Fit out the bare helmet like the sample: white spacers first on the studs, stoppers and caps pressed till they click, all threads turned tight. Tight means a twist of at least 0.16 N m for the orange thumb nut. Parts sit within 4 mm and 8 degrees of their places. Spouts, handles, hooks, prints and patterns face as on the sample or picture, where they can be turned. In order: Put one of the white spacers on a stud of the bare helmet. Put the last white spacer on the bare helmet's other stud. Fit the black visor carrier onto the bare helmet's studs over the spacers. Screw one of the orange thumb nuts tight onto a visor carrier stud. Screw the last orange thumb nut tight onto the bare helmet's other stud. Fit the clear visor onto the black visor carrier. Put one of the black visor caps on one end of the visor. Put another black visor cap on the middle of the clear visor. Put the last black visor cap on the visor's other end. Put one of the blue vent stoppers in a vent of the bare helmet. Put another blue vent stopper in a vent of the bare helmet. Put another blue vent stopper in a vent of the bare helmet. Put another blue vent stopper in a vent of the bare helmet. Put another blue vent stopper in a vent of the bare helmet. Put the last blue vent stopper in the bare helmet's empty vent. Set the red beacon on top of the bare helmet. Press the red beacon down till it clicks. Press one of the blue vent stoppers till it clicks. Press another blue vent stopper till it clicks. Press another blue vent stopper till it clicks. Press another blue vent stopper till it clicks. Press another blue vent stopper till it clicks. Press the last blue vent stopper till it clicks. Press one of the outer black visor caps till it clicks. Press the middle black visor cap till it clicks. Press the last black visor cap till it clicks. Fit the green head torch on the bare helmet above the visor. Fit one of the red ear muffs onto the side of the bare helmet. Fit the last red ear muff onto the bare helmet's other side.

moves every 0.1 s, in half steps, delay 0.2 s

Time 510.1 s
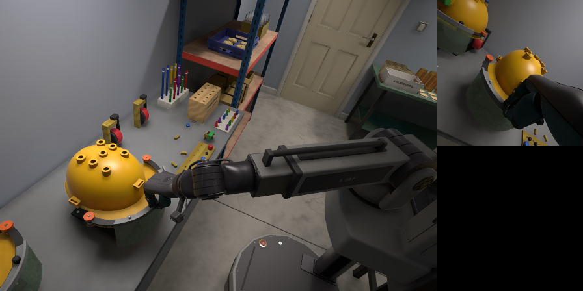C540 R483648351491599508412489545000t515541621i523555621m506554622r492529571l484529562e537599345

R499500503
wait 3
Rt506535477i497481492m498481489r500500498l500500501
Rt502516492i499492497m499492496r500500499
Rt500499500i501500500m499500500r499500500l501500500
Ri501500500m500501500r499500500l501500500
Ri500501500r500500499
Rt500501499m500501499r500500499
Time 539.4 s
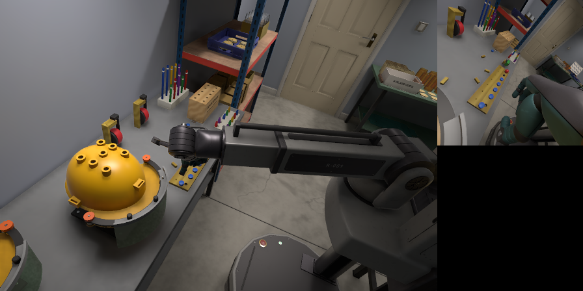C540 R505653399499600501546500589019t517521605i517574606m506536587r491531578l481532570e521602376

R525552594502528499500
R525554594499528498500t500503500
R525554594499528498500t500499500
R527554593501528497500t500504499i501494498m500499498r500500497l501500499
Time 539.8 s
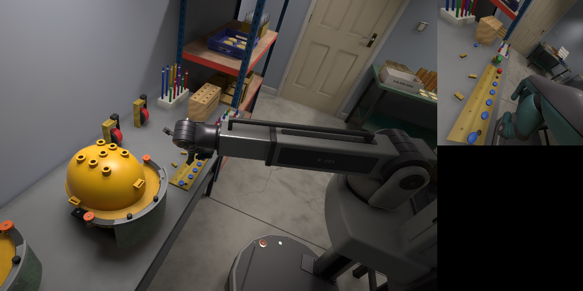C540 R511665420499600502564500576011t518526604i518568605m506536587r491531578l481532570e520612395

R527556593501528497500t500499500i500499500m501500500r500501500l501500501
R529556588500528500500t500502499i500498499r500500499l501500501
R529552580500526500500t500500501i499502501m500501501r500500501
R526544568500522500500
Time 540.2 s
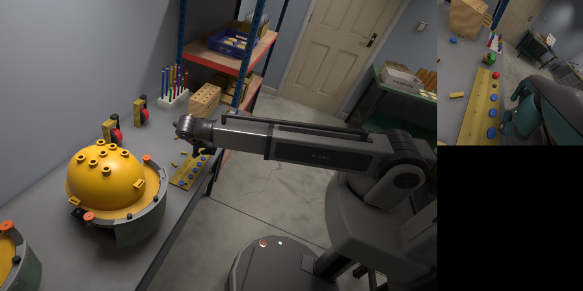C540 R517677440500600501579499561008t518528604i518566604m507536586r491532578l482532570e520623416

R520532549502516499500
R513522530502510499500
R505510513
R500502504
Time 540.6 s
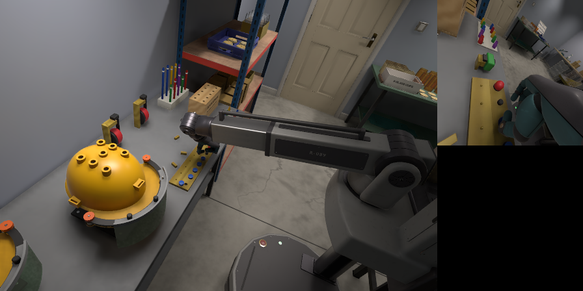C540 R522686453501600501588499548008t517528604i518567605m506537587r491531579l482532570e521630428

hold
hold
R499508510
R499518517
R498526513
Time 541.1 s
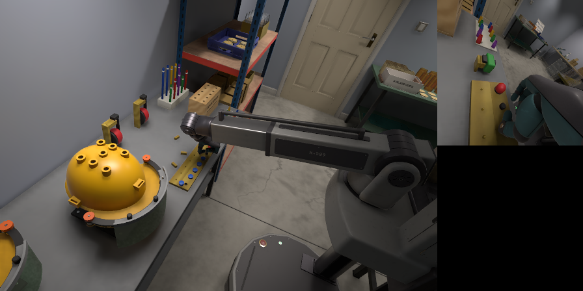C540 R522687454501600501588499547008t517528604i518567605m506537587r491531579l482532570e521631429

R500528504
R501516502
hold
R498502501
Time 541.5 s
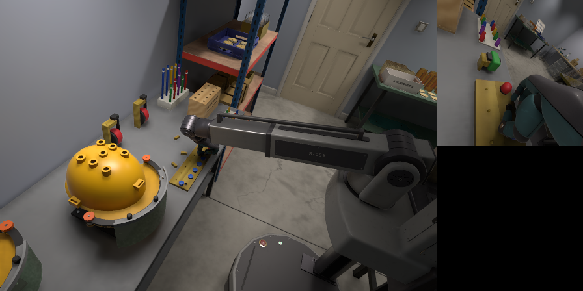C540 R522692457501600501588499547008t517528604i518567605m506537587r491531579l482532570e520635430

hold
Rt500502499i500499500
Rt500505500i501496500
Rt500505500
Ri500496500
Ri500496500
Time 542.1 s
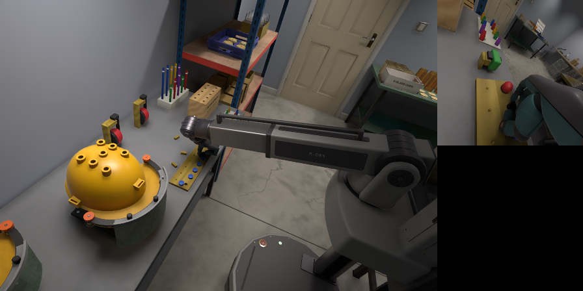C540 R522692457501600501588499547003t517532604i518564605m506537587r491531579l482532570e520635430

Rt500501500i500496500
Rt500502499i501495499
Rt500498500i500498500
Rt500502498i500497498m500499499r500500498
Rt501505497i501495497m500498496r500499496l501500497
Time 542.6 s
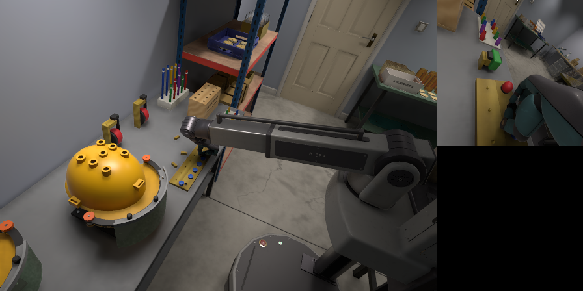C540 R522692457501600501588499547000t517533604i519559604m506536587r491531579l482532570e520635430

R498502501t501507497i502493496l502499496
Rt501503499i501496498m500498496r500499496
R501502502t500502499i500497499m500498496r500499496l502499496
Rt500503498i500496498m500498496r500499496l501499496
Rt500504497m500499496r500499496l501499496
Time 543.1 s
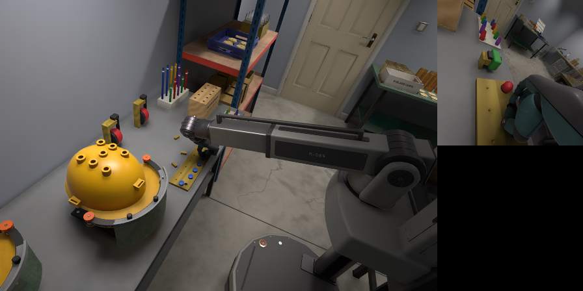C540 R522692456501600501588499547000t518535604i519559604m506534582r491530575l483531566e520635430

Ri501494497m500499496r500499496l501499496
Rt500505496i501494496m500499496r500499496l501500497
Rt500506496i501493496m500499496r500499496
Rm500499496r500499496l500501499
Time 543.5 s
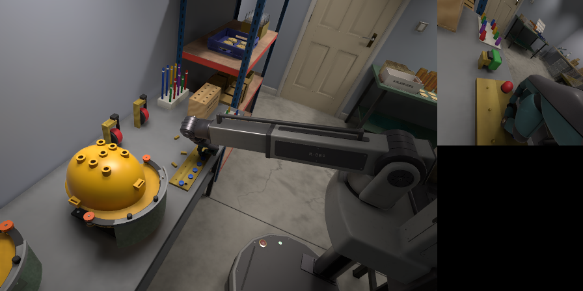C540 R522692456501600501588499547000t518535604i519558603m507532577r492529570l484530560e520635430

Rt501506496m500500496r500500496l500501499
Rr500500496l500501499
R499502503
R499500503i501494497m500500498r500500497l500500499
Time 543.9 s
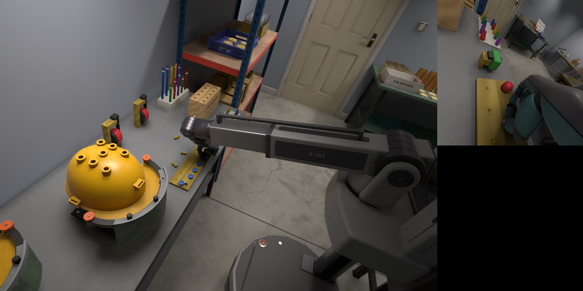C540 R522692456501600501588499547000t518536604i519558603m507532572r492528567l483531558e520635430

R501498502
R501496502
R499494503
R499492503t501507494i502492496r500501498
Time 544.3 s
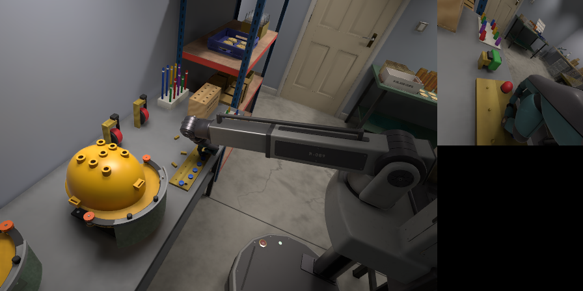C540 R522692456501600501588499547000t518536604i519558603m507532570r492528565l483531556e520635430

R501490502t501509494i502491496
R501488502t501510494
R498490501
R498496501
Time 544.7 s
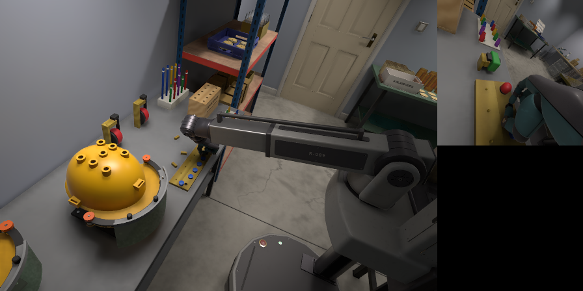C540 R522690456501600501588499547000t518536604i520558604m507532570r492529564l483531556e521633430

hold
hold
R498490497
R495480491499496498500
R485468479499492498500
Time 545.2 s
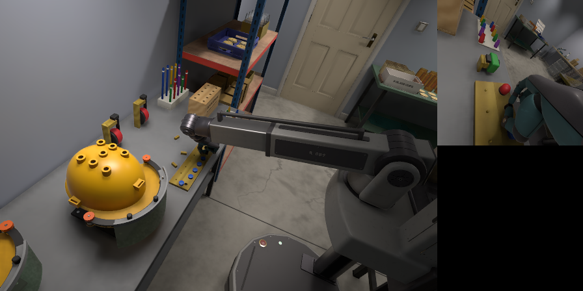C540 R522689456501600501588499547000t517536604i520558604m507532570r492529564l483531556e520632430

R477458465500488500500
R468446449500484500500
R463438438500482500500
R460434433500480500500
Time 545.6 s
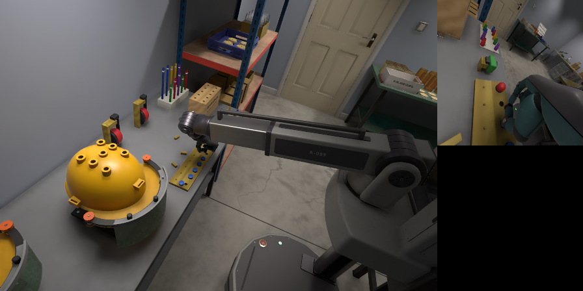C540 R518681450501600501584498554000t517536604i520558604m507532570r492529564l483531556e518624421

R459434431502480499500
R458436429502480499500
R460438428500480500500
R460440428500478500500
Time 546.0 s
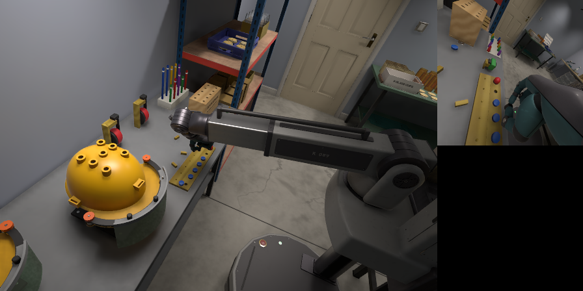C540 R509666435501600503575497566000t517536604i520558604m507532570r492529564l483531556e513612405

R461440426500480500500
R460444424500480500500
R459448422499480498500
R461454418499480498500
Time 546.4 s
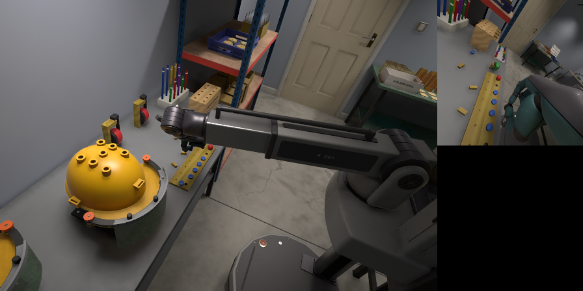C540 R501653418501600503564497577000t518536604i520558604m507532570r492529564l483531556e509601388

R461460414500478500500
R460474410500480500500
R460486410499480498500
R465504416499482498500t502510494
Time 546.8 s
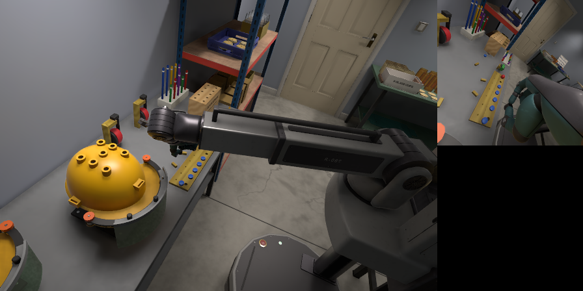C540 R492643399501600504551496586000t518536604i520558604m507532570r492529564l483531556e504594369

R470516429498484501500
R479520449498488501500
R489516469498492501500
R493508488
